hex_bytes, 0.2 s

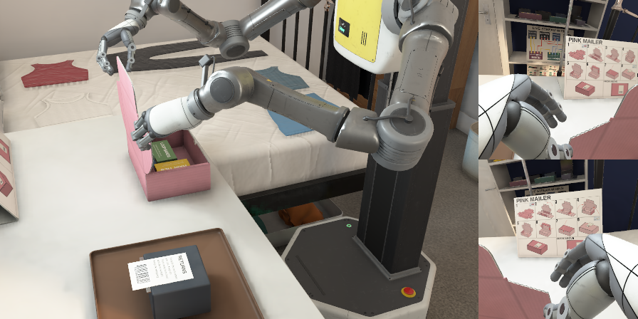R -329 562 1450, 18 75 -64, -97 1 -25, 32, tips 15 26 134, 25 75 135, 6 75 135, -11 75 131. L -181 563 1066, -32 74 59, 88 0 48, 32, tips 15 -27 134, 25 -75 136, 7 -75 135, -12 -75 131. Base. Camera 1578, 0 51 86, 100 -1 0

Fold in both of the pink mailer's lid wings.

7F78118117BE806822B0D800800800800800800800800800800800800800800800800800800B00800800800800800800800800800800800800800800800
